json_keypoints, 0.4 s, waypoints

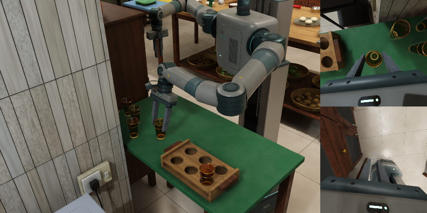R 291 -510 867, 0 0 -100, -100 1 0, 22. L 597 141 822, 25 7 -97, 26 -97 0, 64. Base. Camera 1051 1236 1648, -33 -78 -52, -90 43 -7
{"right": {"points": [290.6, -510.6, 987.2, 311.9, -510.2, 867.2, 270.0, -509.9, 867.1]}, "left": {"points": [567.0, 133.0, 937.8, 607.8, 100.5, 821.8, 586.2, 182.0, 822.1]}, "base": [0.0, 0.0, 0.000]}

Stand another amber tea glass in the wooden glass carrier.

{"right": {"points": [290.6, -510.8, 987.1, 311.9, -510.4, 867.1, 270.0, -510.1, 867.0]}, "left": {"points": [567.2, 132.5, 937.1, 607.2, 102.4, 821.0, 586.8, 179.5, 821.3]}}
